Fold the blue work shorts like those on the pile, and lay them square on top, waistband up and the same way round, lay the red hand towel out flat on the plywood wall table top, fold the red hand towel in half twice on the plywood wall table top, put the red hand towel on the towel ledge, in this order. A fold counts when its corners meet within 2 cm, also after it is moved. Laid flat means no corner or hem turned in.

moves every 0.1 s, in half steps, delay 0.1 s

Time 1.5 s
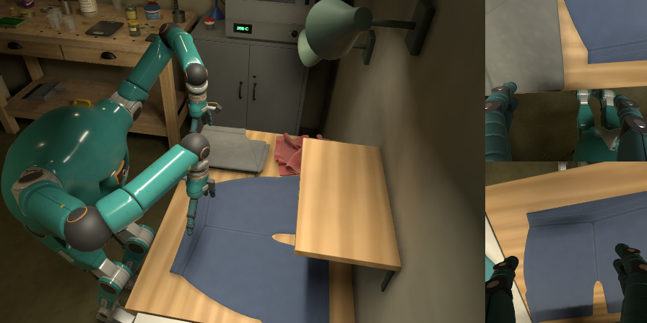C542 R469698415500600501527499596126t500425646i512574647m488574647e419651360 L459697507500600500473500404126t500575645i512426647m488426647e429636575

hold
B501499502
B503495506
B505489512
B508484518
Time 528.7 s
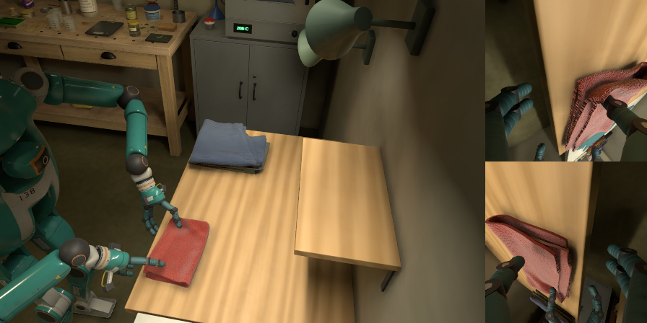C542 R426740393555577533417553516112t500434646i512564647m488564647e335709331 L435744433540577450583446484093t500555645i512446647m488446646e392680533

R500500500t500502500i500498500m500499500
Rt500508501i500493501m500494501
R500502500t500499499i500501499m500501499
Rt500507501i500494501m500494501
R500504500t500499499i500499499m500500499 Lt500496501
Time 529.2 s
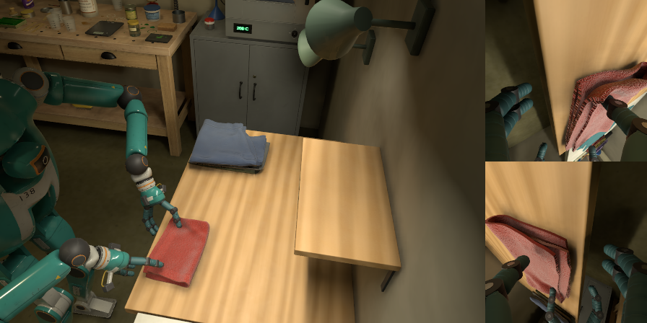C542 R426740393555577533417553516102t500440646i512559647m488558647e335709331 L435744433540577450583446484093t500555645i512446647m488446646e392680533

R502506501t500503500i500498500m500498500
R501506503t500513500i500490500m500490500
R501506503t500503499i500497499m500497499
R500508500t500501499i500498499m500498499 Lt500496500
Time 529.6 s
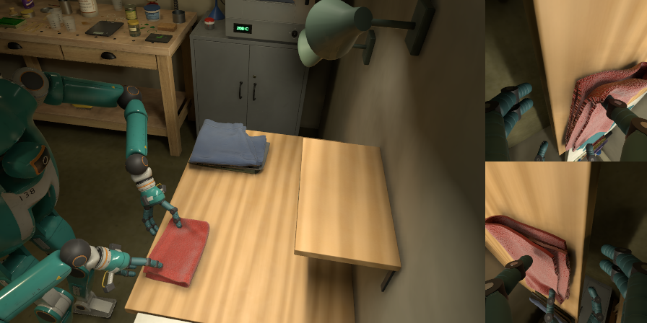C542 R426741394555577532417553516085t500449646i512552647m488551647e335710331 L435744433540577450583446484092t500555646i512446647m488446646e392680533

R500508500t500500499i500498500m500499500
R500506500t500499500i500501500m500501500
R500506500t500499500
R500506500
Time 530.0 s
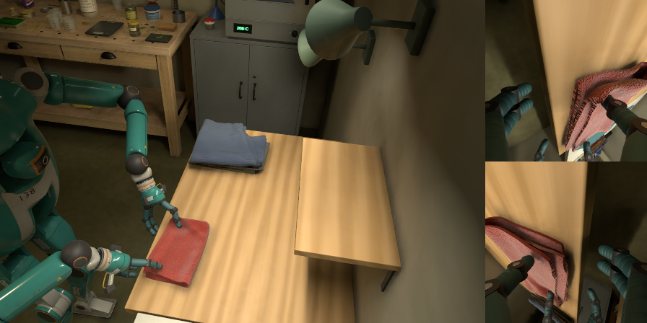C542 R426742394555577532417553516088t500447646i512552647m488552647e335710332 L435744433540577450583446484092t500555645i512446647m488446646e392680533

R500506500
hold
R500502500
R500502500
hold
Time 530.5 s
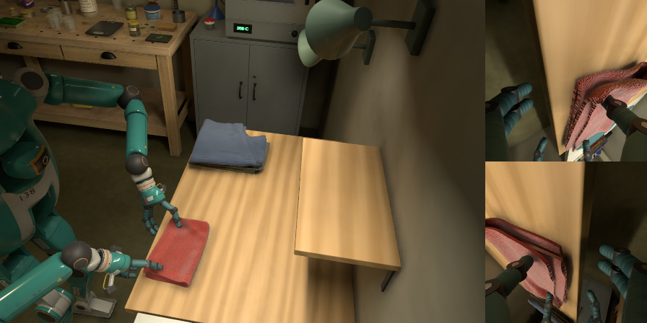C542 R426743394555577533417553516090t500446646i512553647m488553647e334710332 L435744433540577450583446484092t500555645i512446647m488446646e392680533

hold
hold
R502502501
R502506501
R500508500
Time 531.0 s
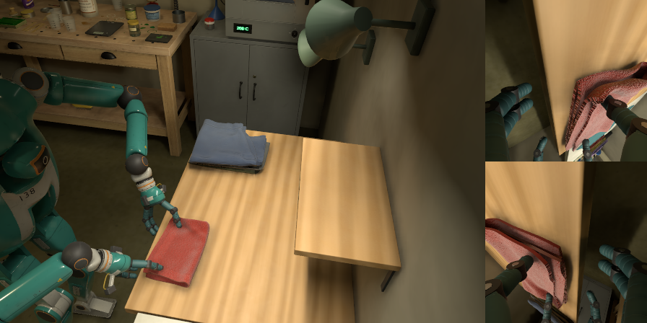C542 R426744394555577533417553516090t500446646i512553647m488553647e334710332 L435744433540577450583446484092t500555645i512446647m488446646e392680533

R498508499
R500504500
hold
hold
hold
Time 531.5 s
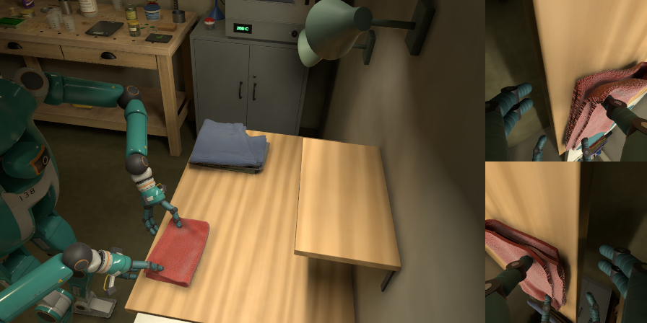C542 R426745394555577532417553516090t500446646i512553647m488553647e334711332 L435744433540577450583446484092t500555645i512446647m488446646e392680533

R500502500
R500506500 Lt500497501
hold
R500506500
Rt500501500
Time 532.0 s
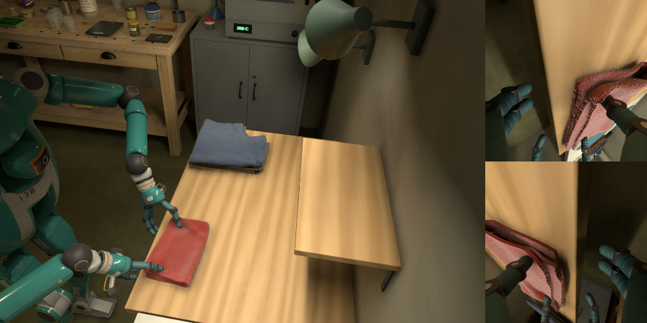C542 R426746394556576533417554516090t500445646i512553647m488553647e334711332 L434744433540577450583446484092t500555646i512446647m488446646e392680533

hold
Lt500496500
Rt500502500
hold
R497502501 L496502500
R495502502 L493502501
R490502502t500503500 L488502503
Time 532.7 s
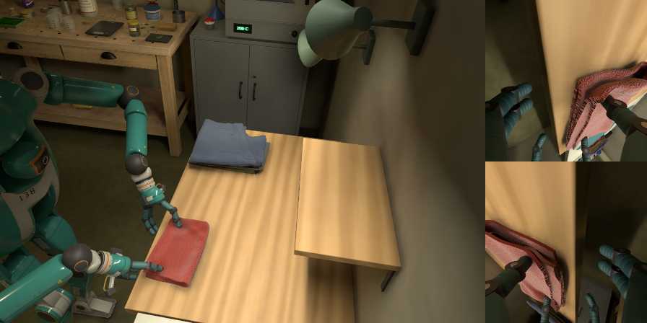C542 R426746394556576533417554516091t500444645i512553647m488553647e333711332 L434744433540577450583446484092t500555646i512446647m488446646e391680533

R488502503 L485502504
R485502504 L483502503
R483502503t500504501 L480502504
R483502503 L482502505
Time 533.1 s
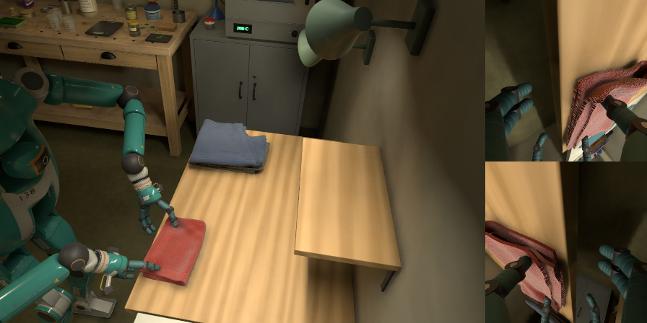C542 R423746395556576532417554516091t500445645i512553647m488553647e331712331 L430744434540577450583446484092t500555646i512446647m488446646e390680535

R483502503 L482502505
R484502501t500504501 L482502505
R484502501t500505501 L480502504
R484504501 L481502502
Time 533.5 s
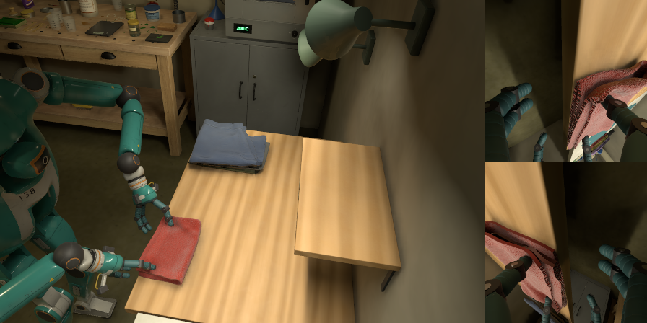C542 R419746395556576533417554516091t500445646i512553647m488553647e329712331 L426744435540577450583446484092t500555646i512446647m488446646e389681536

R483504503t500505500e488506503 L483502503
R483502503e488508503 L482502505
R485502504e488504501 L482502505
R486504502e489502499 L481502502t500497500
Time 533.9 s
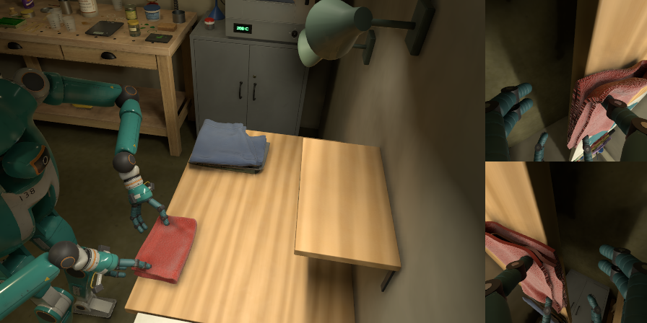C542 R416746396556576533417554516090t500446645i512553647m488553647e326713331 L423744435540577450583446484092t500555646i512446647m488446646e387682538

R486502502e490502498 L483502503
R486504502e492502498 L486504502
R490502502e494502499 L490500502t500496500
hold
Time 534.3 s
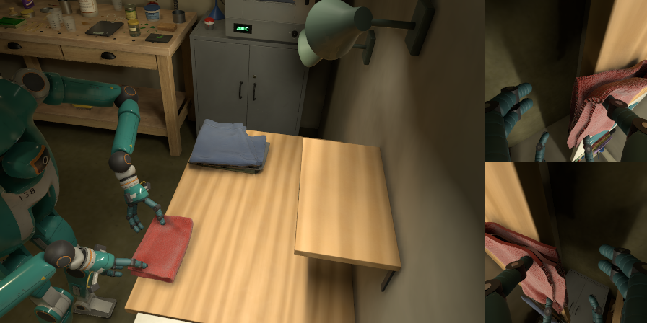C542 R414746396556576533417554516090t500446645i512553647m488553647e325714331 L420744436540577450583447484093t500556645i512446647m488446646e386683538

hold
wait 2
R498498499 L500494500500500500500
R498492499500500500500 L500488500
R500490500 L502488501t500497501
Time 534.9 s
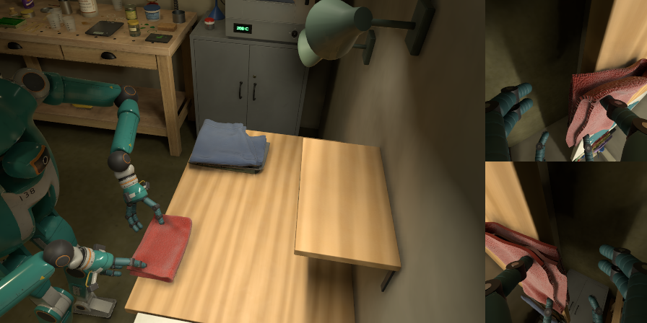C542 R413745396556576533417554516089t500447645i512553647m488553647e324714331 L419743436540577450583446484091t500554645i512446647m488446646e386683539

R500490500498500499500 L502488501499500497500
R500492500499500497500 L501490498498500495500
R502494501499500493500t500501500 L501496498498500495500t500501500
R504496500499500488500t500498500i500499500m500499500 L505498498498500490500t500502500
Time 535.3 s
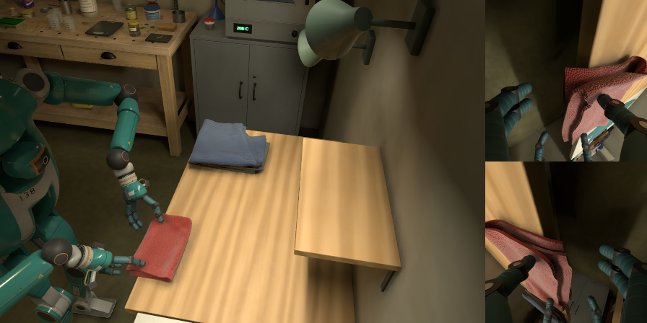C542 R413743396557576532418555515086t500449646i512553647m488553647e324713330 L420741436542575449582444485089t500552646i512446647m488446646e386682539

R507498499496498485500i500500499m500501500 L508500497498500486500m500501501
R512500497495498482500t500502500i500497500m500497500 L512502497497500483500i500501500
R516500499496500480500t500501500i500497500 L518502495497500483500t500499500i500503500m500502500
R514500498498500481500t500504500i500496501 L516502494497500483500t500496500m500503500
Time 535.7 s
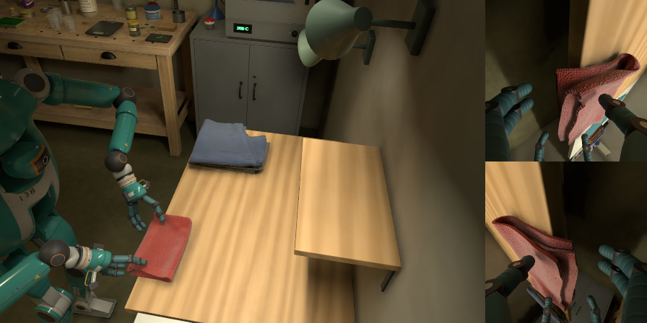C542 R416742396566569530425565513085t500449646i512552646m488552647e322714330 L422741435550569448575436486090t500554646i512446647m488447647e384685539

R512500499498500481500t500510500i500492500m500493500 L515500496497500483500t500498500m500502500
R512498499496500480500t500501500i500498500m500498500e475516515 L513498495497500483500t500496500i500503500m500503500
R511498501496500480500t500507500i500493500m500492500e476516518 L512496494496500485500t500490500i500509500m500508500
R510496498496500480500t500497500i500499500m500498500 L511498496498500486500t500501500i500501500m500501500
